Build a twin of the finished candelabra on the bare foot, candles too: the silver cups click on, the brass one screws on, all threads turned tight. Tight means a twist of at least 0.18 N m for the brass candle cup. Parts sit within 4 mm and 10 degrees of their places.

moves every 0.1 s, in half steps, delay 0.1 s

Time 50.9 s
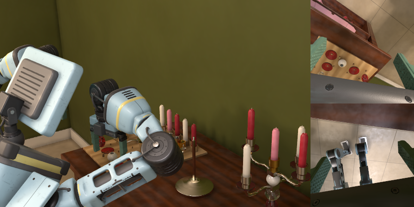C521 R454672590500600500579500438110e498641531 L399656640500600499422500562110e333630669

hold
R500500500502498499500 L500500500498498499500
R499500502505496497500 L500500500498494499500
R501500502510494494500 L501500498496488499500
R503498505517490490500 L501500498492482498500
R503498505524486488500 L501500498488476497500
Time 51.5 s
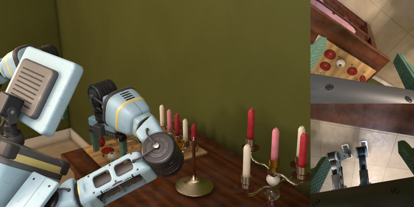C521 R454672590503600506581501441110e498641530 L399656640501600497418503557110e333630669

R502498507527484487500 L501500496487472496500
R504498507527484487500 L503500497487470494500
R504498507527482485500 L502500499487470494500
R502498507527482485500e510522478 L503500497487470496500
R500496506527484485500 L501500496487470496500e489516509
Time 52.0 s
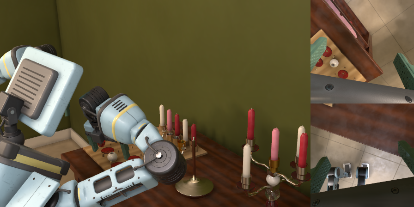C521 R455671592513594532589502455110e499643524 L400656639507599486406512531110e329632671

R502496507527484487500 L503500497487470496500
R502496507524484488500 L502500499485470496500
R501498504517488490500 L502498499487472496500e485514508
R499498504512494493500 L502500499488474497500e492522512
R499498502507496498500 L502500499492480498500
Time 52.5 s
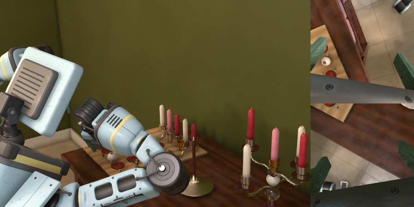C521 R455670594518583552595500468110e501648518 L401656639516596476401517502110e325636673

L500500500494488498500
R501500498500500500500 L501498498497494497500
R500500500
L500500500
hold
hold
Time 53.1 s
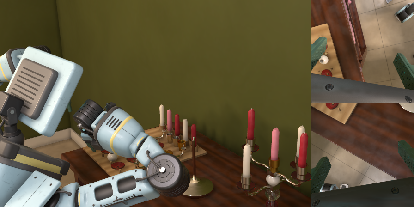C521 R455670594518582554595500469110e501649516 L401656639520595474402519493110e324638674

R500496500e503506511 L498496499e513508504
R498484499e508512525 L499484498e522516510
R498470499e506506531 L501470498e528508510
R500458500e504494530 L500456500502500501500e529496506
R500448500e500486529 L500448500e531486500
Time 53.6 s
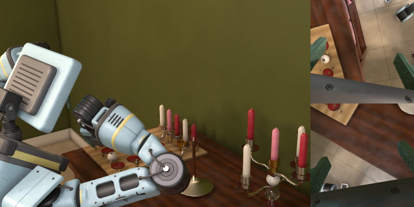C521 R455665594518582555595500469110e502650521 L401650638520595474402519493110e328640676

R500450500e497482524 L500452500e523482498
R500460500e498482516 L500462500e515482498
R500466500501500498500e497482510 L500466500e511482499
R500470500e497482510 L500468500e511482499
R500464500e497478512 L502462501e511478497
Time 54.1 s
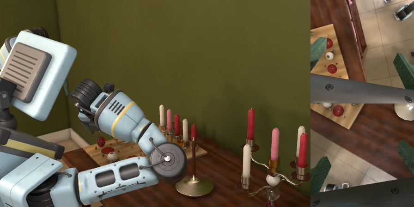C521 R455653594518582555595500469110e502645526 L400639638520595475402519494110e333635675

R500466500e497478510 L502466501e511478497
R500464500e497478512 L500464500e511478497
R501462502e497476512 L500462500e513478497
R501464502e497478512 L500464500e513480497
R500472500e498484508 L501474502e511484499
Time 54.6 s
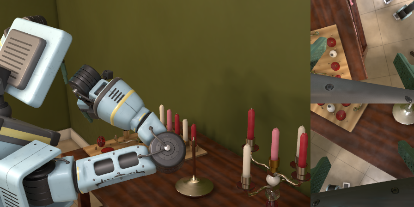C521 R455643594518582555595500469110e501639529 L401628638520595475402519494110e337629674

R500488500499500502500e495496509 L501488502e511496499
Re497506510
hold
hold
hold
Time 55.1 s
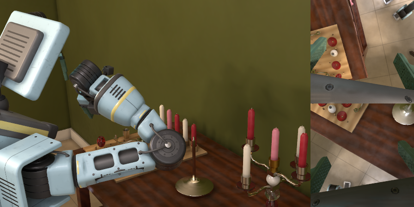C521 R455640594517582554595500469110e501638531 L401626639520595475402519494110e339627674

hold
B501500497
B502501490
L502500501 B504502479
B506503468
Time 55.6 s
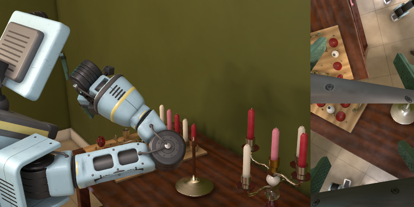C521 R456640592519582554594500467110e501638530 L403626638519595474402519496110e341627675

B509504459
B511504451
B512505442
B513505435
B515506430
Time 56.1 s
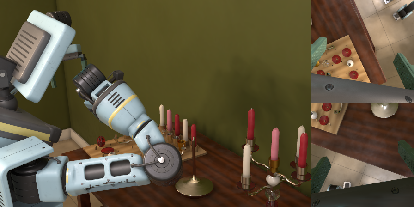C521 R466640579528582550587500450110e498638511 L422626634514595471403519514110e365627681

B516506426
B516506423
B516506422
B516506422
B516506424
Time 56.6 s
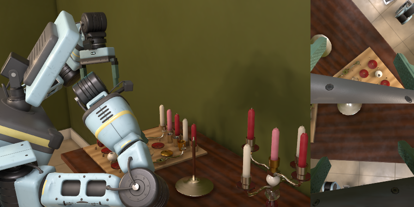C521 R476640555541582540569500428110e488638481 L449626620505595469411519541110e407627682

B516506427
B515506431
B513506435
B511505443
B510504451
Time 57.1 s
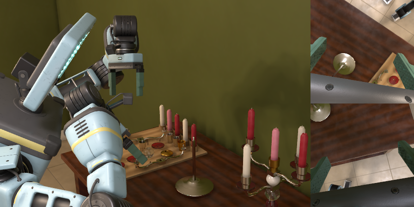C521 R478640532550582527547500412110e469638456 L470626601496595468425518563110e447627671

B509503460
L500500500499500502500 B507503469
B504502479
B502501489
hold
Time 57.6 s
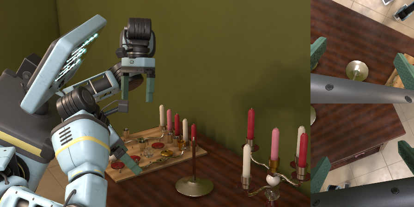C521 R477640521553582521536500407110e458638446 L478626591492595469433518572110e466627662

hold
hold
hold
L499502502500500500460
L502508509499498502460e491500518
L505516520498494501460e479494538
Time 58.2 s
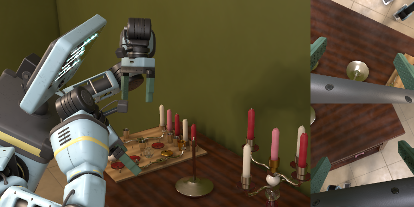C521 R477640520553582521536500407110e457638446 L478626591492595469433518572109e466628661

L508530538495488503471e466504561
L511546555493482504500e450512582
L516558569490478506500e442528588
L516562575490476507500e442540579
L516566575490476507500e443548571
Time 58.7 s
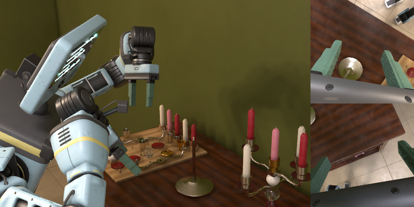C521 R477640520553582521536500407110e457638446 L481636603493593463424519562065e456630679

L516566575492476508500e438548564
L518564576492476508500
L518564576490476507500
L518564578490474507500
L516564577492474506500
